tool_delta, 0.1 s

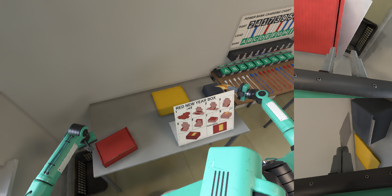R 553 896 787, -64 31 70, 9 94 -33, 0. L -390 930 378, -1 100 0, -86 -1 -51, 30. Base. Camera 1872, -4 78 62, 100 5 0

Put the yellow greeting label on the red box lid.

R502448477497500502501 L500500500500500500500 B500500500
